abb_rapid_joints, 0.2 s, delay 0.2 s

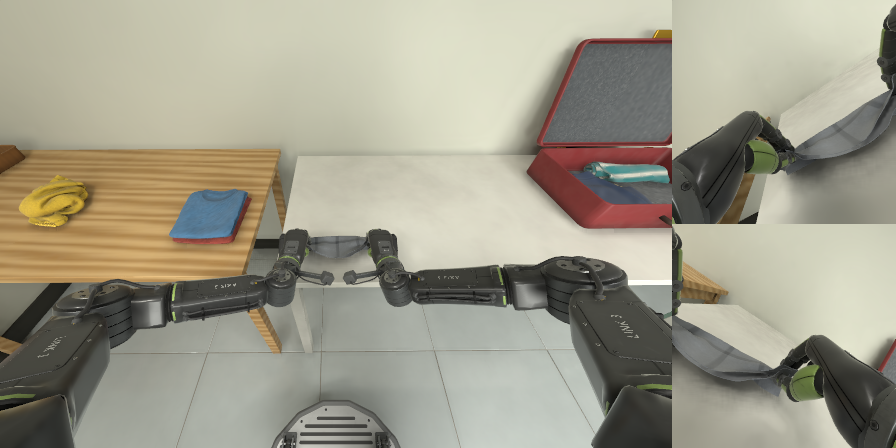R joints 64 34 -107 99 -20 -66 116, 565 -103 54, 58 9 -81, 82 -1 58, 0, tips 15 46 122, 20 57 125, 4 55 124, -13 51 121, -27 53 110. L joints 53 34 -92 99 -24 -64 104, 564 91 56, 58 -8 -81, -81 1 -58, 0, tips 17 -40 125, 23 -52 126, 8 -49 126, -13 -47 122, -28 -49 109. Torso joints 414. Base. Head 0 46. Camera 104 0 624, 69 0 -72, 0 -100 0
T_ROB_R: MoveAbsJ [64.1,34.0,-107.1,99.2,-20.5,-66.2,115.5], vmax, fine, tool0;
T_ROB_R: g_MoveTo 0.0;
T_ROB_R: Set_thumb [15.1,46.1,121.7];
T_ROB_R: Set_index [19.9,57.1,125.4];
T_ROB_R: Set_middle [4.5,54.6,124.1];
T_ROB_R: Set_ring [-12.7,50.8,121.5];
T_ROB_R: Set_little [-27.1,52.5,109.6];
T_ROB_L: MoveAbsJ [52.9,34.0,-91.9,99.3,-23.6,-63.8,103.5], vmax, fine, tool0;
T_ROB_L: g_MoveTo 0.0;
T_ROB_L: Set_thumb [17.1,-40.4,125.5];
T_ROB_L: Set_index [22.6,-52.0,126.2];
T_ROB_L: Set_middle [7.7,-49.3,125.6];
T_ROB_L: Set_ring [-12.6,-47.2,121.7];
T_ROB_L: Set_little [-27.9,-49.3,109.4];
Set_torso [414.3];
Set_base [0.0,0.0,0.0];
Set_head [0.0,45.9];

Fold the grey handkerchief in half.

T_ROB_R: MoveAbsJ [59.3,34.4,-109.2,101.5,-28.2,-71.6,118.7], vmax, fine, tool0;
T_ROB_R: g_MoveTo 0.5;
T_ROB_R: Set_thumb [18.9,72.8,106.4];
T_ROB_R: Set_index [19.4,37.4,116.8];
T_ROB_R: Set_middle [4.9,47.2,120.6];
T_ROB_R: Set_little [-27.0,52.5,109.6];
T_ROB_L: MoveAbsJ [47.7,34.8,-93.8,101.4,-32.0,-67.4,107.8], vmax, fine, tool0;
T_ROB_L: Set_thumb [20.0,-80.2,103.5];
T_ROB_L: Set_index [18.5,-28.3,114.2];
T_ROB_L: Set_middle [5.2,-38.8,120.1];
T_ROB_L: Set_ring [-12.6,-47.4,121.7];
T_ROB_L: Set_little [-27.8,-49.5,109.4];
Set_base [-0.2,0.0,0.0];
Set_head [0.0,45.8];
